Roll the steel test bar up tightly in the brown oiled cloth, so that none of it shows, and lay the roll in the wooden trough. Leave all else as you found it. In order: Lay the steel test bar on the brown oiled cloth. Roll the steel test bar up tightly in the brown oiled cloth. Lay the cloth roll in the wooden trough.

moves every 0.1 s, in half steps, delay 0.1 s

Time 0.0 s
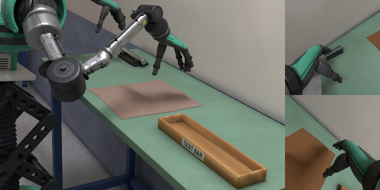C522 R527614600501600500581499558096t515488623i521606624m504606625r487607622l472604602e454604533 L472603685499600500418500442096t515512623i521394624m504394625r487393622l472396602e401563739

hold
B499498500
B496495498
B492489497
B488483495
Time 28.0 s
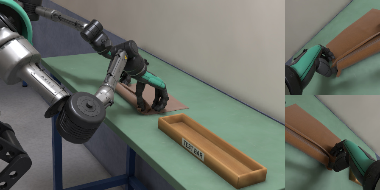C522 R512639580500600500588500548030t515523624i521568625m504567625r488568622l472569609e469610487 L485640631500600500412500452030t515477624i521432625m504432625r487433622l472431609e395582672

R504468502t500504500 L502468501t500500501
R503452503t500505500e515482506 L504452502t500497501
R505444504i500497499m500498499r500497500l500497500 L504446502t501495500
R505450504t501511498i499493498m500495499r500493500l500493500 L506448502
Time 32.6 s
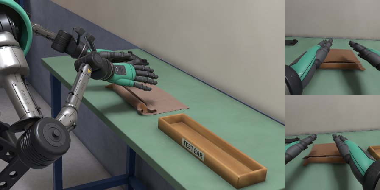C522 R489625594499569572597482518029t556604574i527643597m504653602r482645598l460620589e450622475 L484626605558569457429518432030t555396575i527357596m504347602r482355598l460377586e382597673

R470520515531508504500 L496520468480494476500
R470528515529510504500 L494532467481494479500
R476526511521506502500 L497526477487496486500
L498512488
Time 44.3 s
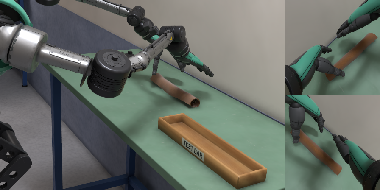C522 R540627608494599511575497566029t556604574i527643597m504653602r482645598l460623585e483591513 L526628638506599489402503479096t525504626i521393624m504390625r487386619l471393601e417562653

Lt492506498
Rt509494503i499496505m500498502
R500498500t522471518i497487513m500489511r501495505l500499501
Rt516442536i495473522m500477516r502489511l503495506
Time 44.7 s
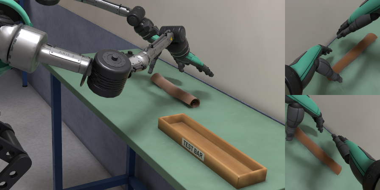C522 R540627608494599511575497566031t561600576i526641600m504652603r482644598l460623585e483591513 L526628638506599489402503479096t516512623i521394624m504393625r487393621l472395602e417562653

Rt484418545i496472520m500463519r504472520l506491510
Rt443417532l510485514
Rt445442513i499488506m499482506r503478511l507489509
Rt469470500i499493503m499490502r501487505
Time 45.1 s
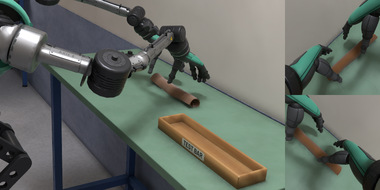C522 R540627608494599511575497566090t538508626i522611622m504614624r486617618l469610598e483591513 L526628638506599489402503479096t515512623i521394624m504393625r487393621l472395602e417562653

Rt492486497l502497502
Rt494494498l502498502
Rl502497502
hold
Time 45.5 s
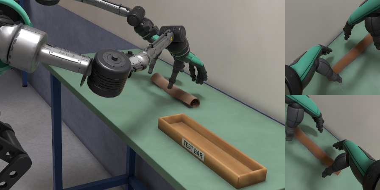C522 R540627608494599511575497566096t517487623i521606624m504607625r487607622l472606601e483591513 L526628638506599489402503479096t515512623i521394624m504393625r487393621l472395602e417562653

Rl500499500
hold
Rl500501500
hold
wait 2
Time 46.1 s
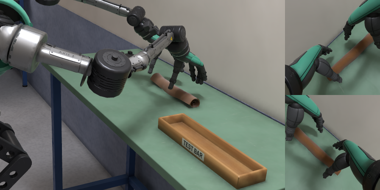C522 R540627608494599511575497566096t515487623i521606624m504607625r487607622l472605602e483591513 L526628638506599489402503479096t515512623i521394624m504393625r487393621l472395602e417562653

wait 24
R500502500t500503501m500499500 L500500500t500497501i500504501m500501500r500501500
R498510499t500509502i500494501m500493500r500494500l500496502 L498508499t500490501i500509501m500506500r500507500l500504503
R494518498500498500500t500514501i500489501m500488500r500488500l500491505 L496518498t500485501i500514501m500512500r500512500l500509505
R495522496t500513501i500488501m500488500r500489500 L494524499t500487500i500512500m500512500r500513500
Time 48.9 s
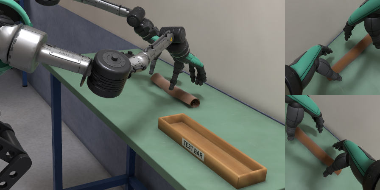C522 R540628608494599511575497566094t515493624i521601625m504602625r487603622l472602604e483591513 L526629638506599489402503479090t515505625i521402625m504397625r487398621l472398603e417562653

R497524497i500488500m500488500r500489500l500494503 L496524500500498500500t500491500i500504500m500512500r500513500l500508504
R499524497i500495500m500495500r500491500l501492503 L496524498i500505500m500505500r500506500l500504502
R498526499i500496500m500495500r500496500l501496501 L498526499m500505500r500505500l500504501e507504494
R498524499t500501498i500498500m500497500r500497500l500497501 L500526500t500496500i500501500m500501500r500502500l500504501
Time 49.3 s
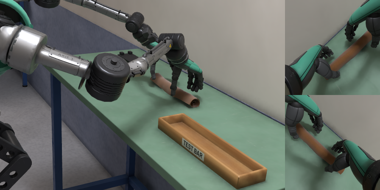C522 R540633607494599510574497567070t515505626i521589626m504590625r487589622l472591608e483593512 L525634637506599489402503478068t515493625i521412625m504410625r488411621l472407608e417564653

R498522499t500497500i500497500l500498501 L500522500t500489500i500503500m500502500
R500516500t501507501i500493500m500495500l500498501 L498518499t500499500i500501500
R500516500t500503500i500499500m500499500 L498516499t500504500m500502500l500498499
R500514500t500507500i500498500m500499500 L500514500l500498499
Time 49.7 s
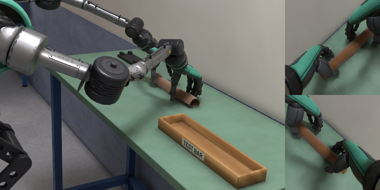C522 R540637607494599510574497567062t515507625i521583626m504585625r487587622l473589609e482595512 L525638638506599489402503478060t515488625i521414625m504412625r488413621l473415610e418565652

R500512500t500495499i500503500m500502500 L500512500l500498499
R500506500t500497499i501500500m500499500 L500508500l499498499
R498504499t500498499i500502500m500501500l500501500 Ll499498499
hold
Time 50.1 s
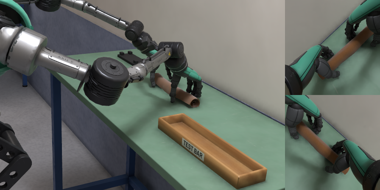C522 R540639608494599511574497567064t515506624i521585626m504586625r487587622l473589609e482596513 L525641638506599489402503478064t515493625i521414625m504413625r488413621l474417611e418567652

Rt500503500i500498500m500497500r500498500l500499500 Lt500498500i500502500m500503500r500503500l499495498
Rt500506500i500496500m500495500r500496500l500497500 Lt500496500i500505500m500505500r500505500l499497498
Ri500496500r500496500l500498500 Lt500496500m500505500r500505500l499497498
Rt500506500i500495500m500495500r500495500l499501499 Lt500496500i500505500m500505500r500505500l499497498
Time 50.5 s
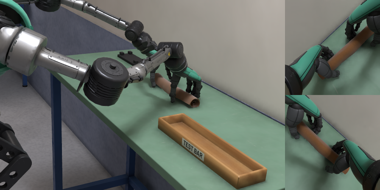C522 R540639607495599511574497567059t515509624i521583626m504583625r487584622l473584611e482596512 L525641638506599489402503478058t515490625i521417625m504417625r488417621l474417611e419567652

Rt500505500i500495500m500495500r500495500l499503498 Lt500496500i500505500m500505500r500505500l499497498
Rt500505500i500495500m500495500r500495500 Lt500496500i500505500m500505500r500505500l499497498
Ri500495500m500495500r500495500l499508498 Lt500496500i500505500m500505500r500505500l499492498
Rt500505500i500494500m500495500r500494500 Lt500496500i500505500m500505500r500505500
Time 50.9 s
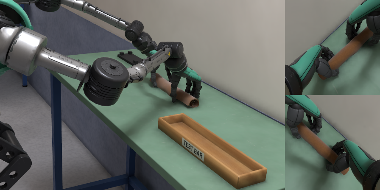C522 R540639608495599511574497567049t515514624i521578626m504578625r487578622l473583611e482596512 L525641638506599489402503478047t516486625i521423625m504423625r488423621l474418611e419567652

Ri500494500m500495500r500494500 Lt499496500i500505500m500505500r500505500
Rt500504500i500494499m500495500r500494500 Lt499495500i501505500m500505500r500505500
Rt500504500i500493499m500496500r500494500 Lt500495500i501505500m500505500r500505500
Rt500504500i500494500m500496500r500494500 Lt500495500i500505500m500505500r500505500
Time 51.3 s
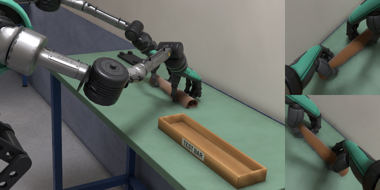C522 R540639608494599511574497567040t515517624i521572625m504572625r487571622l472590609e482596512 L525641638506599489402503478036t515481625i521430625m504430625r488429621l472410609e419567652

Rt500504500m500496500r500494500 Lt500495500i500505500m500505500r500505500
Rt500504500i500495500m500496500r500494500 Lt500495500i500506500m500505500r500505500
Rt500505500i500493499m500496500r500494499 Lt500494500i500507500m500505500r500505500
Ri500493499m500496500r500494499 Lt500493499i500508499m500506500r500505500
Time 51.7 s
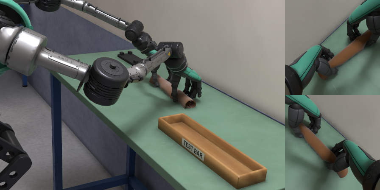C522 R540639607494599511574497567033t515519624i521568626m504567625r487563622l472590609e482596513 L525641638506599489402503478029t515479625i521433626m504436626r488436621l472410609e419567652

Rt500505500i500493500m500496501r500494500 Lt500497499i500504499m500506500r500505500
Rt500506500i500498500m500496501 Lm500507499r500505500
Rt500507500m500495500r500495500 Lm500508499r500505500
Rt500502500m500494500r500494500 Lt500496499m500508499r500505500
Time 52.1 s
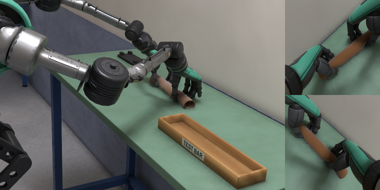C522 R540639608495599511574497567029t515520625i521567627m504563626r487557622l472590609e482596513 L525640638506599489402503478029t515481625i522435626m504439627r488442622l472410609e419567652

Rt500502499m500494500 Lt500491499i499506499m500504498r500503500
Rm500494499r500493499 Lt501481496i499510497m500506496
Ri500499499m500493499r500492499 Lt502472493i499514496m501508496l500501500
Lt502470492i499515495m501509496
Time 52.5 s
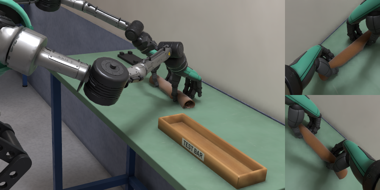C522 R540639608495599511574497567029t515518625i521565626m504559626r487553623l472590609e482596513 L525641638506599489402503478027t515481625i521436626m503440626r488444622l472410609e419567652

Rt499503500m500494500r501496498 Ll500501500
Rm500493499 Lr500503499l500502500
Rm500493499
Rt500506499m501497498r501503499
Rt500516497i500495499m501495497 Ll501501500
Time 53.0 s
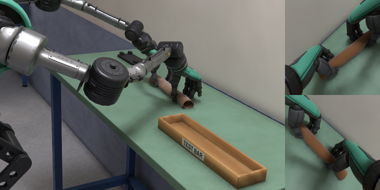C522 R540639608495599511574496567030t516515625i521565625m503555627r487550622l472590609e482596513 L525641638506599489402503478026t515479625i520436626m504440626r487443622l472413609e419567652

Rt501525494i499491497m501492496l501499500 Ll501502500
Rt501530493i499488497m501490496r500500499
Rr500498499
Rt501528493l500498501 Ll500501500
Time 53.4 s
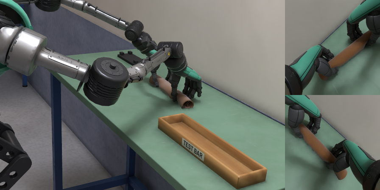C522 R539639608495599511574497567026t516519624i521563625m504557626r488553621l472589609e482596512 L525641638506599489402503478026t516479625i520436626m504440626r487443622l473415609e419567652

Rm501489496
Rt500528493i500488496r500498499l500499500 Ll500501500
Rm500488496l501501500 Ll500501500
Ll500501500
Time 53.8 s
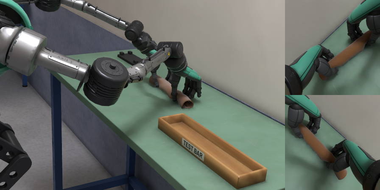C522 R540639607495599511574496567026t517519625i521563625m504557626r488553621l472587610e482596512 L525641638506599489402503478026t516479625i520436626m504440626r487443622l472416609e419567652

Rt500529492 Ll500501500
Ll500501500
Li500516495l500501500
Ll500501500
